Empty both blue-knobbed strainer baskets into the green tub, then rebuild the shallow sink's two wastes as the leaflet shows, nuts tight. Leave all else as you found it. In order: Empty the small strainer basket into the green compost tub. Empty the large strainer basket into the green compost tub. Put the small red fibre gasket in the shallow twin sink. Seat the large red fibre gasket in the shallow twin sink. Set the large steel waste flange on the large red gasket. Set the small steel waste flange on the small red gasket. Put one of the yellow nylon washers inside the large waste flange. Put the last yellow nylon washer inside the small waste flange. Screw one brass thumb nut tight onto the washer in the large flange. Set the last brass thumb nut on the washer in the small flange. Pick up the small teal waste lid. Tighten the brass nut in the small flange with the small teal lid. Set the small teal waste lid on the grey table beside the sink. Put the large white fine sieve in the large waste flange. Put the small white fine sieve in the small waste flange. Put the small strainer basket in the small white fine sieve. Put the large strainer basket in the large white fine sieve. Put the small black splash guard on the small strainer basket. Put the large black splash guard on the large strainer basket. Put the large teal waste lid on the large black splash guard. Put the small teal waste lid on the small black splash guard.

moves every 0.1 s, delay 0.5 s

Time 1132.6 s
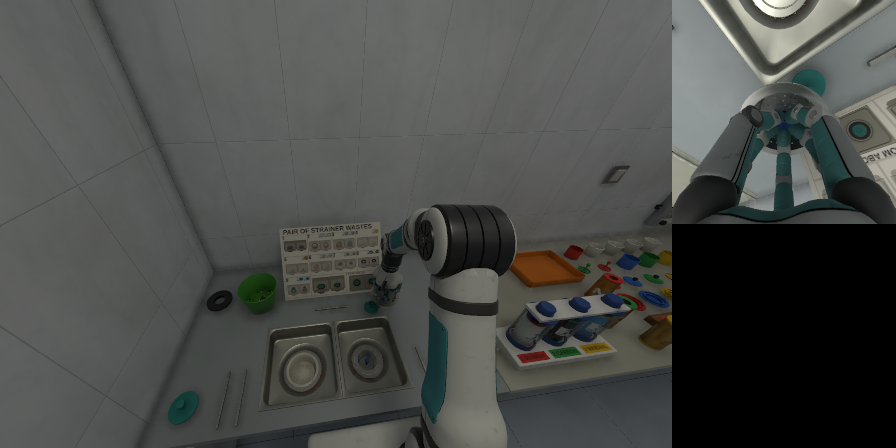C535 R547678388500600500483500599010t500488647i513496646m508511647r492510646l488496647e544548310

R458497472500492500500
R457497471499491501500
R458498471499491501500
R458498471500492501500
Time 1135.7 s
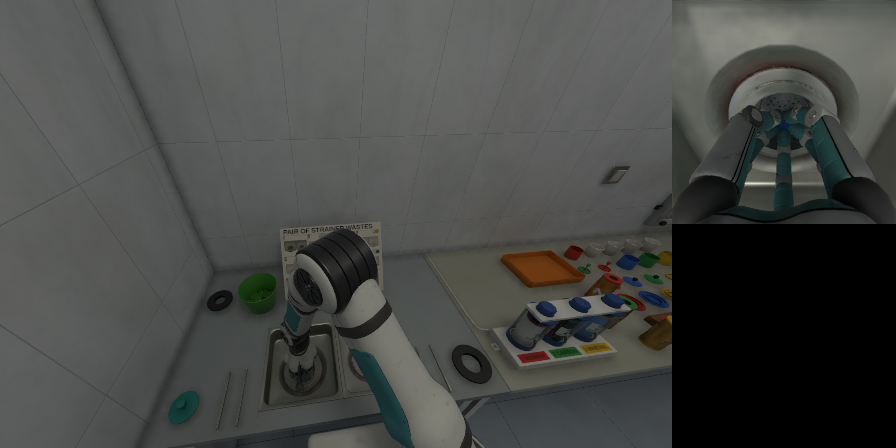C535 R471715339500600500432500573010t500488647i513496646m508511647r492510646l488496647e500560308

Rt500499500i501500500m500501500r500501500l499500500
R501498499m500501500
R501497500t500499499i501500499m501501499r500501499l499500499
Rt500499500i501499500r499501500
Rt500497500i502499500m502502500r498502500l498499500
Rl497499500
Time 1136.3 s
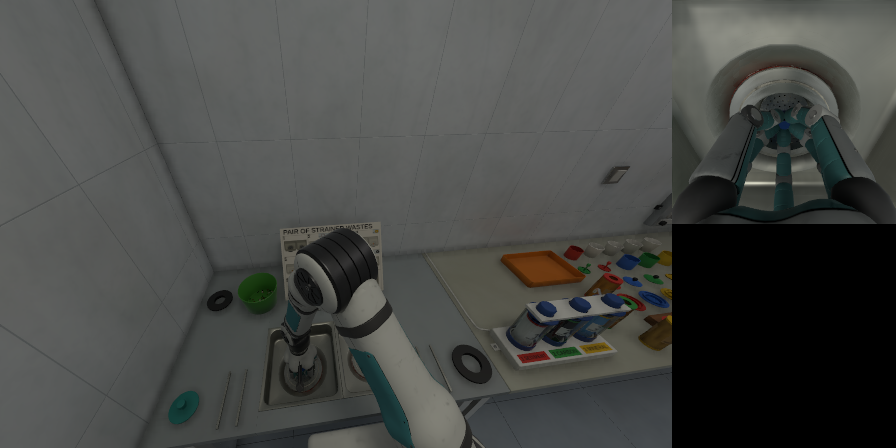C535 R471715339500600500432500573012t500487647i514496646m508512647r492511647l487496647e500560308

Rm501501500r499501500
hold
R501498499
R501495499
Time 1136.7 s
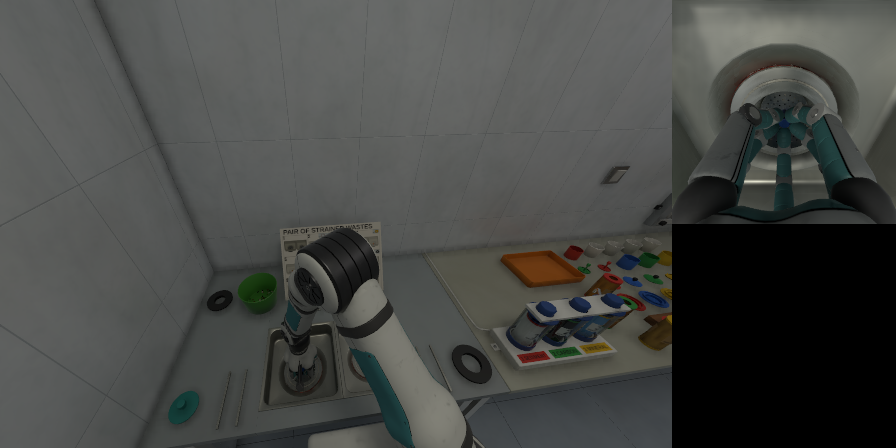C535 R471715339500600500432500573014t500485647i515495646m509513646r491512646l486496646e501559308

R501489499
R501480499
R502471499
R505462499
R508458499
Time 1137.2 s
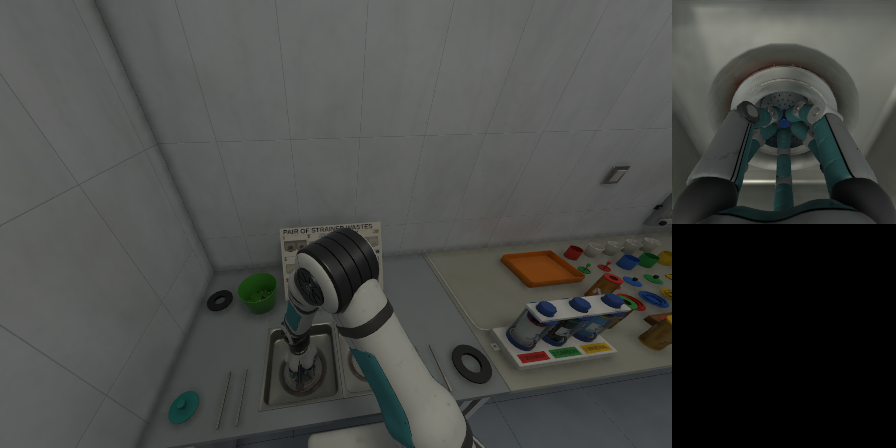C535 R471715339500600500432500573018t500483647i516495646m510514646r490514646l484495646e501559308

R510462499
R512469499
R510479499
R506488499
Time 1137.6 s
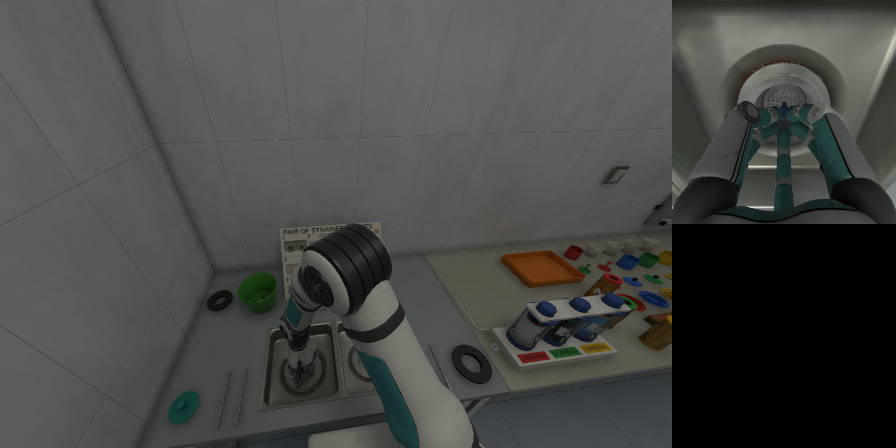C535 R471707339500600500432500573018t500483647i516495646m510514646r490514646l484495647e505554303

R503495499
hold
hold
B500501500
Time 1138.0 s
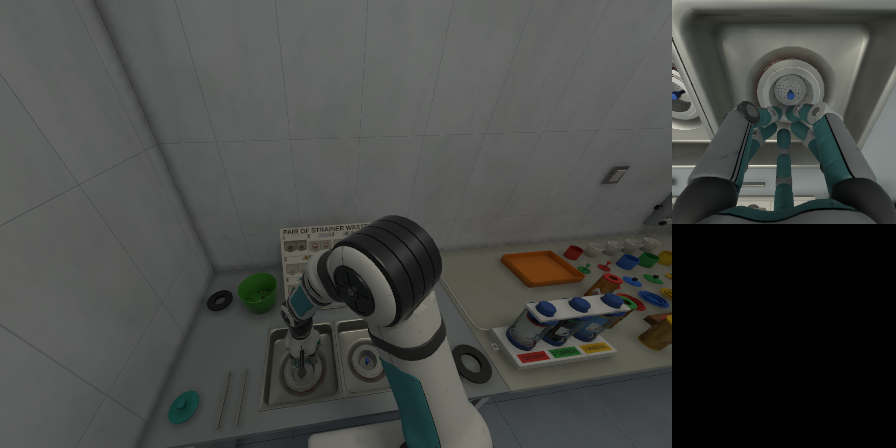C534 R475690339500600500432500573018t500483647i516495646m510514646r490514646l484495647e515545294

B500508500
B500520500
R499499499 B500532500
B499543500
